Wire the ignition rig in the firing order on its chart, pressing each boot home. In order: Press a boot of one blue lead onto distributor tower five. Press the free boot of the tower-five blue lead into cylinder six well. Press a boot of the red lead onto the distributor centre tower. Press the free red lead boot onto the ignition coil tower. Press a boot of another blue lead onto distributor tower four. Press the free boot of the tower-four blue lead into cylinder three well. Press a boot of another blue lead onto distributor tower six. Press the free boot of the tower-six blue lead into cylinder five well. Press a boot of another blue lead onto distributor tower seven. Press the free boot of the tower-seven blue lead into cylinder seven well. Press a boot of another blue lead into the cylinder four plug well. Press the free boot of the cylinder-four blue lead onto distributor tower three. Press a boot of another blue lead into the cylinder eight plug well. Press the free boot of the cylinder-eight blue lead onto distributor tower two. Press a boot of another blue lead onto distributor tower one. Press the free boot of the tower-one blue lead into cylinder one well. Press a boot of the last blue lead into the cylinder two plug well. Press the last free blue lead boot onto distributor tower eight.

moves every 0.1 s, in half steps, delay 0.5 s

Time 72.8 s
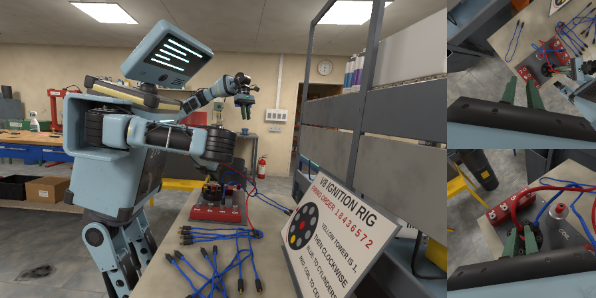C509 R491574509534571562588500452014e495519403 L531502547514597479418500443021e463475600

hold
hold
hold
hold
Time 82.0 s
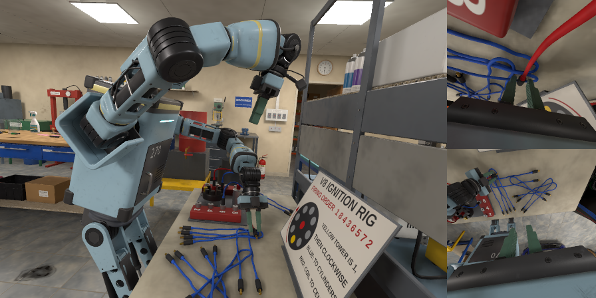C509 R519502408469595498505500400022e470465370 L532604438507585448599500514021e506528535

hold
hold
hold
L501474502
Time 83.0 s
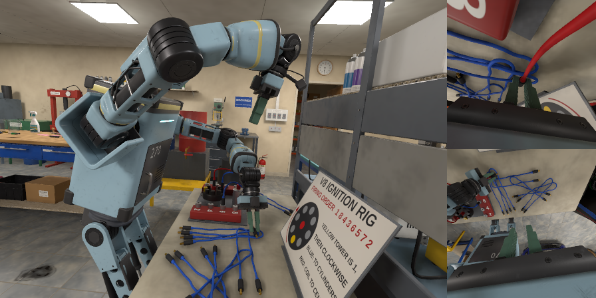C509 R519502408469595498505500400022e470465370 L532602438507585448599500514013e506527535

L492440546538504508500e499434480
L493442543538504508500
L493442543537504506500
L491446544539502506500
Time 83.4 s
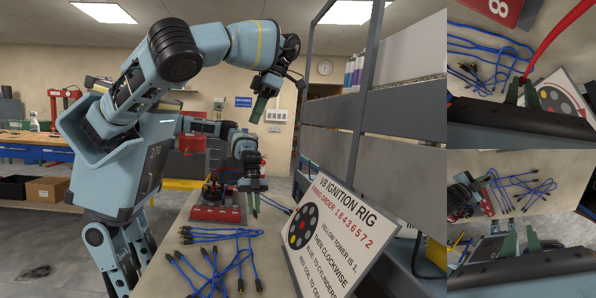C509 R519502408469595498505500400022e470465370 L531586444505589454599500512013e507516541

L492446546539500506500
L492452548538500504500
L492458554538500504500
L491466558538498504500
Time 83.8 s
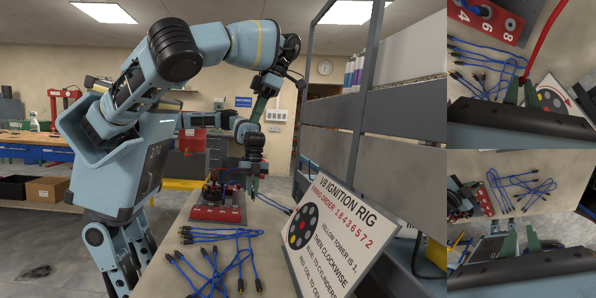C509 R519502408469595498505500400022e470465370 L530572455500598479600502509013e507502538

L490472563538498504500
L491480565538498504500
L489488565538496504500
L490494567538494504500e496488487
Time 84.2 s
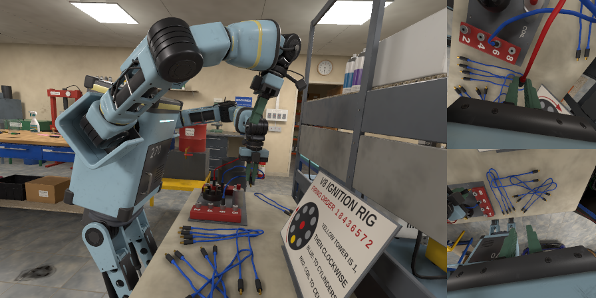C509 R519502408469595498505500400022e470465370 L528561465496600507600503509013e505492533

L490498567538494504500e495488489
L490500569538494502500e492480486
L491502571536494502500e493484491
L490512569525494501500e500496508
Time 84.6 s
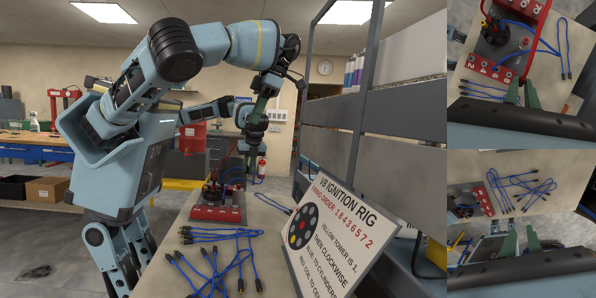C509 R519502408469595498505500400022e470465370 L526555478493594535599503511013e504486530

L492526560515496502500
L496544538508498500500
L498560515
L499560502
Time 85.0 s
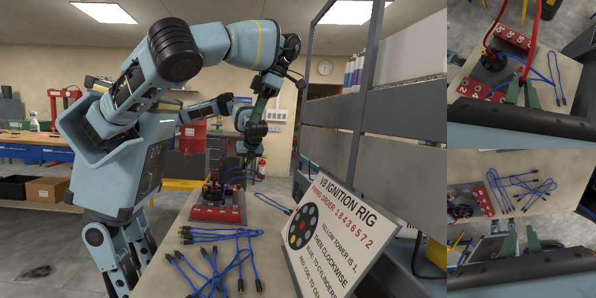C509 R519502408469595498505500400022e470465370 L524554494489580559599501516013e503483528

L500550500
L500530500
hold
hold
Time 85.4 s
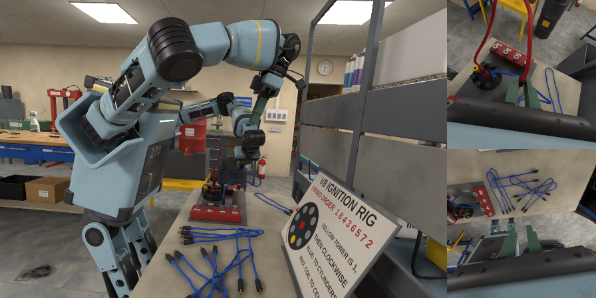C509 R519502408469595498505500400022e470465370 L522560506486571569598500520013e503485531

hold
hold
hold
L500500500
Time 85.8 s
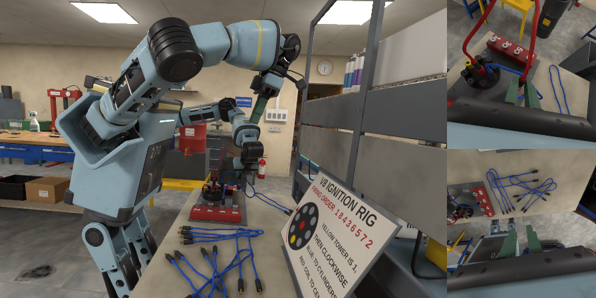C509 R519502408469595498505500400022e470465370 L522570507486570570598500520013e505491530

hold
hold
L500508500
L498516501
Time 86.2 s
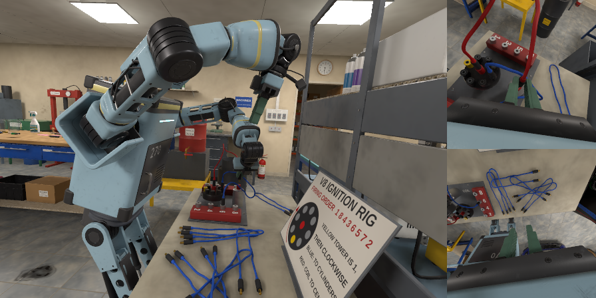C509 R519502408469595498505500400022e470465370 L522570507487571570598499519013e505491530

L498520501
L498520501
L500520500
L500520500
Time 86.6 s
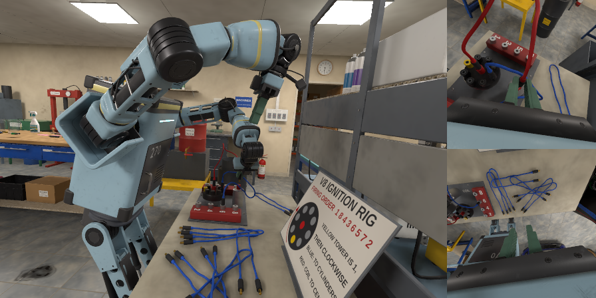C509 R519502408469595498505500400022e470465370 L522570507487571570598499519013e505491530

L500522500
L500524500
L501524502
hold
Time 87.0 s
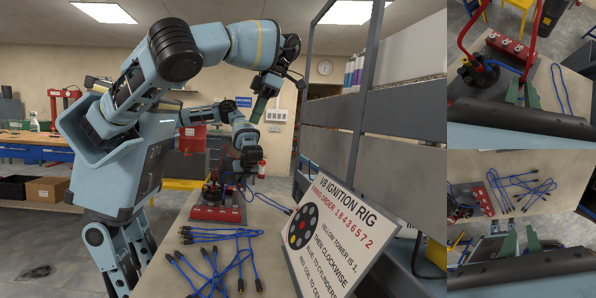C509 R519502408469595498505500400022e470465370 L522574507487570570598499520013e506494529

L501510502
L501500502
L501498502
hold
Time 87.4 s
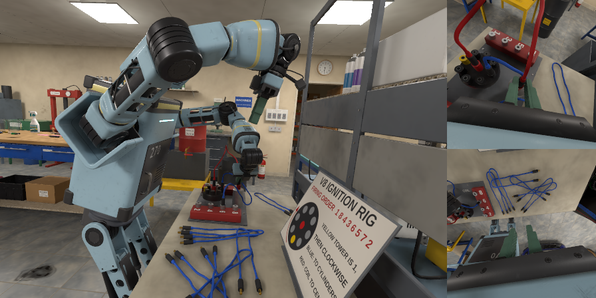C509 R519502408469595498505500400022e470465370 L522577506487570571598499520013e506496528

hold
hold
L500498500500500500510
L500498500501500502508
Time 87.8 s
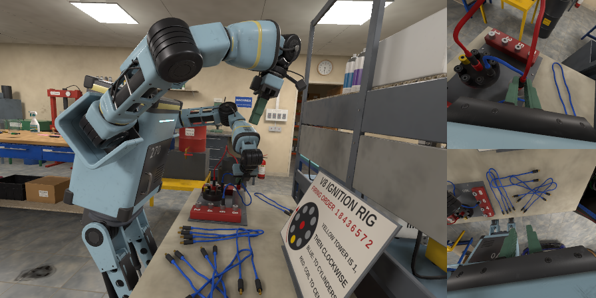C509 R519503408469595498505500400022e470465370 L522577506486570570598499520013e506496528

hold
L503488487
L505468467
L511458451e491482461
